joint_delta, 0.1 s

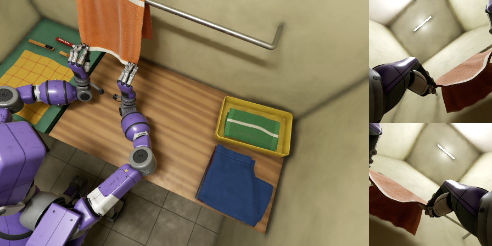R joints 122 28 -106 79 -69 -91 132, 706 -108 279, 90 -1 44, -44 0 90, 0, tips 15 39 126, 21 50 126, 4 50 127, -13 46 121. L joints 125 26 -109 79 -67 -93 131, 702 94 286, 90 0 45, 45 0 -90, 0, tips 14 -35 125, 21 -49 125, 4 -49 126, -13 -47 122. Torso joints 256. Base. Camera 323 -472 987, 32 8 -94, 39 -92 5

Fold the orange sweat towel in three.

R498497500492501502504500t505543476i498477488m501485491r500500500 L498497500492501502505500t507456476i496524487m501514492r500500500 B454500499
